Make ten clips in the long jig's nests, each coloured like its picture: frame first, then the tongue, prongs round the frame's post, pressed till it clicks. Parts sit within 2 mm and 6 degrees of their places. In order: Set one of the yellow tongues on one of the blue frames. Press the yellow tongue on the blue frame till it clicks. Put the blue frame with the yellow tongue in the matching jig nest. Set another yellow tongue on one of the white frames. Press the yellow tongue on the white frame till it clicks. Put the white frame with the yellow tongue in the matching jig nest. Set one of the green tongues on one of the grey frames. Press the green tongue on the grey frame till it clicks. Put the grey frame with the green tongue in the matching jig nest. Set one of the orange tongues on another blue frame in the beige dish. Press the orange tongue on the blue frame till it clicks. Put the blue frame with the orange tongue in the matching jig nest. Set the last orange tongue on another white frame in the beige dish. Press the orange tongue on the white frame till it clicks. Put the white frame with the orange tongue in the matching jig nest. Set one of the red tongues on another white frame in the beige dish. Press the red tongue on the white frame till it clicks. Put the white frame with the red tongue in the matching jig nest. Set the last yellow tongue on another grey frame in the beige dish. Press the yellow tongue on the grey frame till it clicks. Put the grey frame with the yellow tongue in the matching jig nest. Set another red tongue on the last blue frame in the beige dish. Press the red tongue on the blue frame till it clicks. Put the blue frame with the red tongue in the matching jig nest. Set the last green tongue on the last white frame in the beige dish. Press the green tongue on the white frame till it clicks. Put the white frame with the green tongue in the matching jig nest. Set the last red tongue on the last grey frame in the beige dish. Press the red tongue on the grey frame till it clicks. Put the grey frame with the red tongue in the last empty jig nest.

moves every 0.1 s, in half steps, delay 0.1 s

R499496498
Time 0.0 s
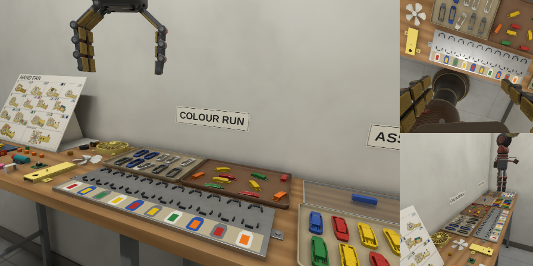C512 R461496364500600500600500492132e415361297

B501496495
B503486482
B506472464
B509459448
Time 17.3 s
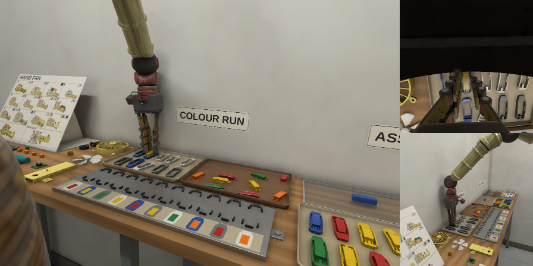C512 R461555438507600497592493461019e445417361

R502496496500500500487
hold
hold
hold
hold
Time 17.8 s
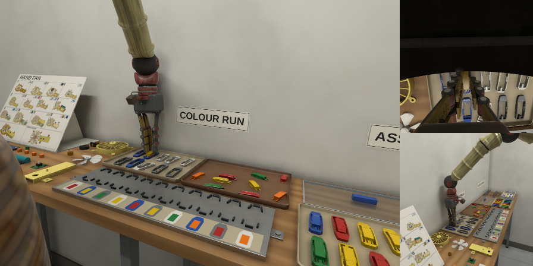C512 R461555438507600497592492461006e445417361

hold
R500498497
R500504497
R501508494
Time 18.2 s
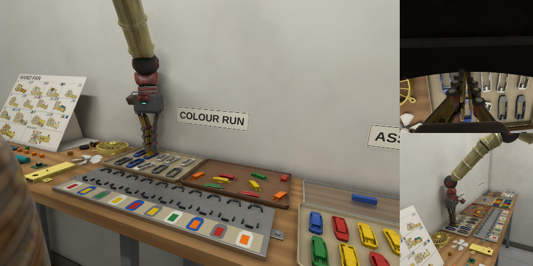C512 R461555438507600497592492461003e445417361

R503512490
R503518488
R504526485
R502532483
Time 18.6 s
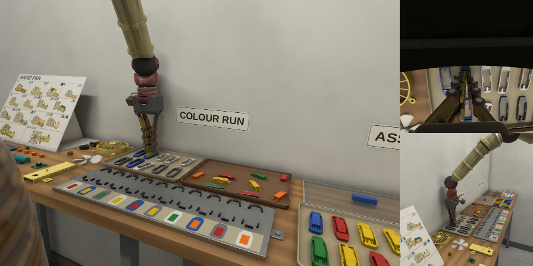C512 R461555438507600498592493461002e445417361

R501538482
R503542480
R502546479
R502550479
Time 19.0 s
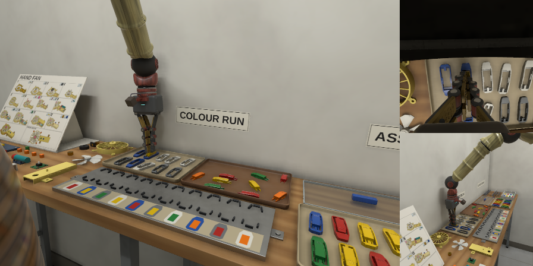C512 R460555438507600499592493461000e445418361

R500552477
R500552477
hold
R500552477
hold
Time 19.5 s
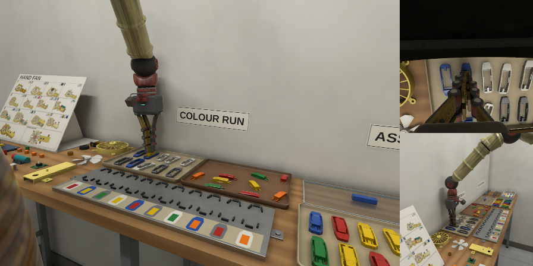C512 R460556438507600499592493461000e445419362

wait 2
R500542480
R502534483
R500526487
R499522488
R498528487
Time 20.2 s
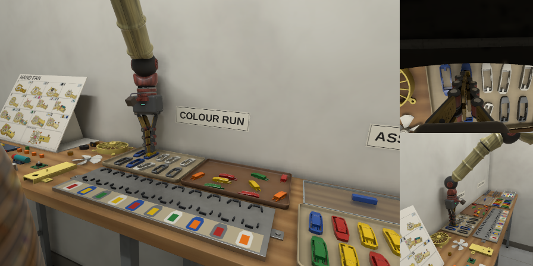C512 R460556439507600498592493461000e445419362

R495538484
R494544482
R493550480
R494554479
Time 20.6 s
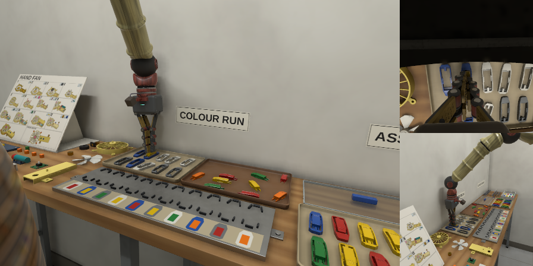C512 R460556439508600499592492461000e445419362

R493556478
hold
hold
hold
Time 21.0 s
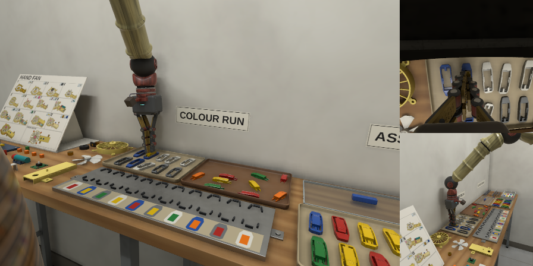C512 R460556439508600499592492461000e445419362

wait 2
R497546480
R501536482
R505528484
R508524484
R508530481
